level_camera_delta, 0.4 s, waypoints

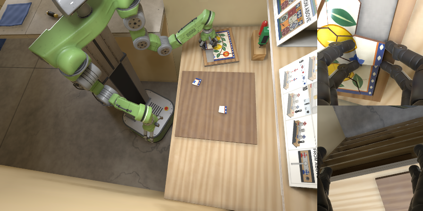R -225 1078 318, 0 100 0, 38 0 93, 126, tips 18 -74 147, 18 74 147, -18 74 147, -18 -74 147. L 140 1135 909, 7 100 2, -98 8 -16, 43, tips 18 29 147, 18 -30 146, -18 -25 146, -18 25 146. Base. Camera 2050, -17 91 39, 98 18 0

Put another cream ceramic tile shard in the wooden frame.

R500500500 L500499500500500500506t500504500i500496500m500496500r500503500 B500500500
